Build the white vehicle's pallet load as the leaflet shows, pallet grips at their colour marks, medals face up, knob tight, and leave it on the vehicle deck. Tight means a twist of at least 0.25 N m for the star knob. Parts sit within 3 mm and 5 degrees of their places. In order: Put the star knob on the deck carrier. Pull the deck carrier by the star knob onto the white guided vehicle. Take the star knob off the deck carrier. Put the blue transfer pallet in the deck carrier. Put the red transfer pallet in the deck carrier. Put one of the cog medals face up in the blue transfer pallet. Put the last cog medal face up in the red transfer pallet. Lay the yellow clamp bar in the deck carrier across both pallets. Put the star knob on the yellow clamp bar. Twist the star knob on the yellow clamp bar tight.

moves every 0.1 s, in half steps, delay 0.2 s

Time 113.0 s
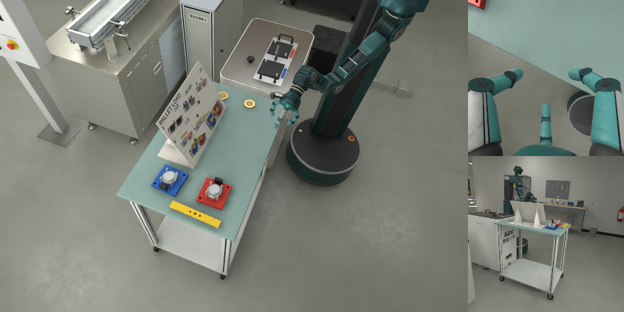C556 R562783482470593479540532586085t500449652i544525652m456525652e632773537

B500500551
B500500541
B500500531
R497500501 B500500521
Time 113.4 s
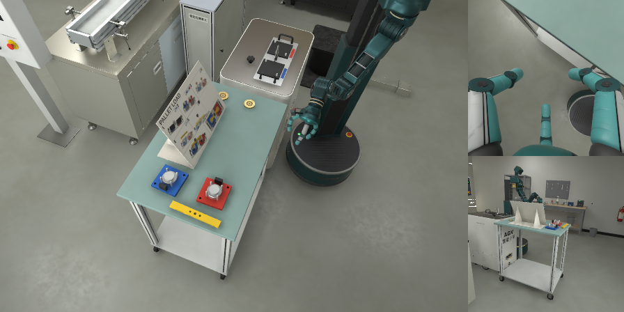C556 R582783461474593474525532591085t500449652i544525652m456525652e642773528

B500500511
R496500502 B502500502
B506500495
B513500490
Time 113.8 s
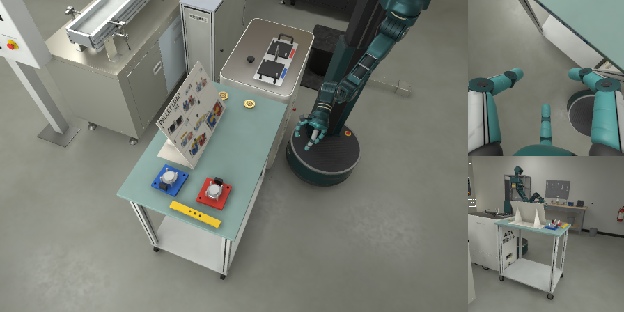C556 R591783454476593473519532593085t500449652i544525652m456525652e646773525

B520500485
B526499481
B532499477
R498500499 B538499475
